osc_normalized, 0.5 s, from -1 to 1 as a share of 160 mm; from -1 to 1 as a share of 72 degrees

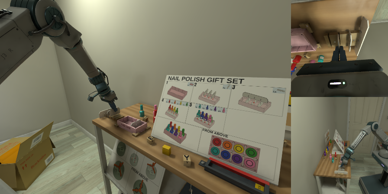R 688 85 60, 36 -10 -93, 28 96 0, 2. Base. Camera 99 -441 341, 85 45 -27, 45 -89 -6

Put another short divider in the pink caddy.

[-0.191, -0.488, 0.173, 0.000, 0.000, 0.000, 1.00, 0.000, 0.000, 0.000]
